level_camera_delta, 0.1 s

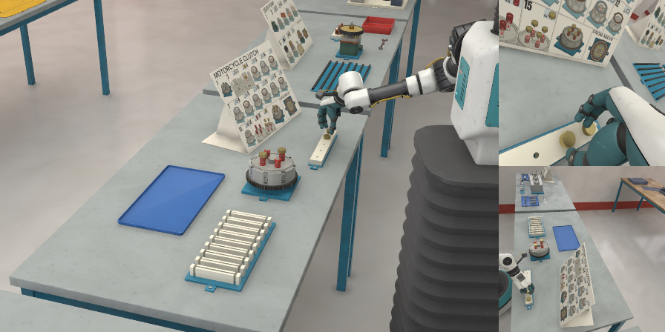R 280 991 2166, 0 100 0, -39 0 92, 36, tips 15 21 125, 23 73 125, 6 73 125, -10 40 66, -21 40 59. Base. Camera 1054, 0 47 88, 100 -1 0

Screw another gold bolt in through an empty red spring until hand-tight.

R500519500499501500493t500503500i500496500m500496500r500500500l500500499 B500500500
